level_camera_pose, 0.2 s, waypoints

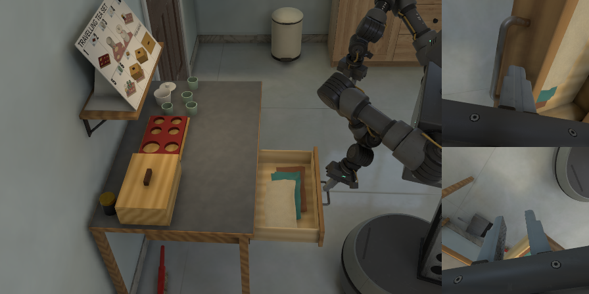R 463 1151 1573, -7 100 6, 73 9 -68, 26. L 335 1364 1204, -49 87 4, -87 -49 8, 0. Base. Camera 2083, -4 68 73, 100 6 0
R616788643493600506573509432026 L584841551451587504413451508000 B500500500

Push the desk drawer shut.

R616788643494600506573509432026 L583841551451587504413451509004 B499500500
